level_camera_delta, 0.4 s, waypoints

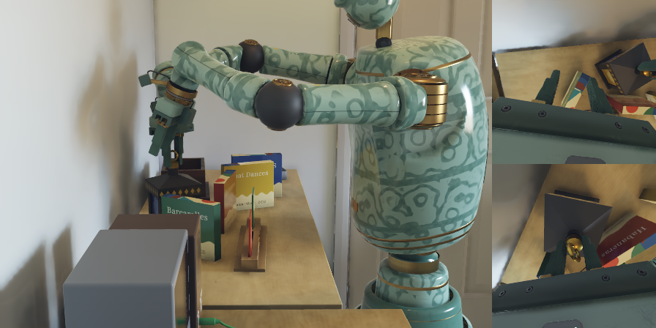R -189 368 1664, 1 100 -1, 67 0 74, 27. L -195 294 1472, -37 92 12, 32 1 95, 46. Base. Camera 1310, 0 22 98, 100 0 0

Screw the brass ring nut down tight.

R500500501502610499497 L500500500500501500500
